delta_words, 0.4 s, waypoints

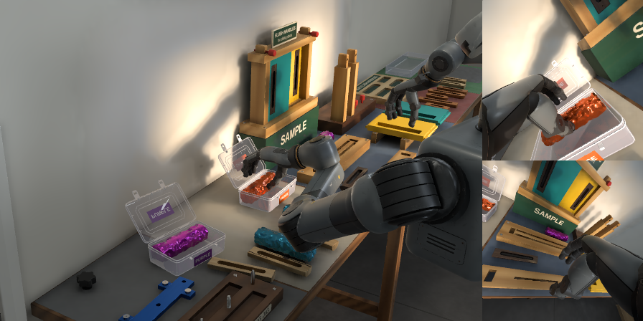R 468 631 1740, 0 100 0, -58 0 81, 55, tips 17 11 124, 27 82 125, 6 83 125, -16 83 121. L 71 769 1625, -39 89 23, 76 45 -46, 48, tips 17 -14 124, 26 -79 125, 6 -79 124, -15 -79 121. Base. Camera 826, 1 41 91, 100 -2 0

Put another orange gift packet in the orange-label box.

R right 0 open 1t500500500i500500500m500500500r500500500 L right 2 up 50 near 40 tipnear 5 tipright 10 close 1t500500500i500500500m500500500r500500500
